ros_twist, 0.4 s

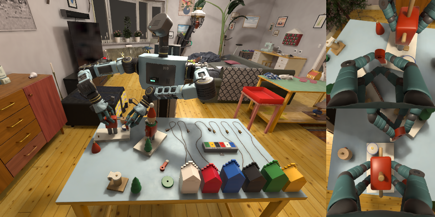R 405 -222 119, -13 38 -91, 93 37 2, 33, tips 18 -24 130, 19 25 131, -19 25 131, -19 -24 131. L 400 -108 109, 55 -46 -70, -78 -59 -22, 15, tips 19 14 129, 19 -17 130, -19 -5 130, -19 5 130. Base. Camera 1032 203 607, -86 -16 -49, -21 98 5

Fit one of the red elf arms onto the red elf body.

right_twist: {linear: {x: 0.000, y: 0.000, z: 0.000}, angular: {x: 0.00, y: 0.00, z: 0.00}}
right_gripper: {position: 0.018}
right_thumb: {thumb_x: 0.000, thumb_y: 0.000, thumb_z: 0.000}
right_index: {index_x: 0.000, index_y: 0.000, index_z: 0.000}
right_middle: {middle_x: 0.000, middle_y: 0.000, middle_z: 0.000}
right_ring: {ring_x: 0.000, ring_y: 0.000, ring_z: 0.000}
left_twist: {linear: {x: -0.047, y: -0.062, z: 0.000}, angular: {x: -0.20, y: -0.12, z: -0.41}}
left_gripper: {position: 0.000}
left_thumb: {thumb_x: 0.000, thumb_y: 0.000, thumb_z: 0.000}
left_index: {index_x: 0.000, index_y: 0.000, index_z: 0.000}
left_middle: {middle_x: 0.000, middle_y: 0.000, middle_z: 0.000}
left_ring: {ring_x: 0.000, ring_y: 0.000, ring_z: 0.000}
cmd_vel: {linear: {x: 0.000, y: 0.000}, angular: {z: 0.000}}
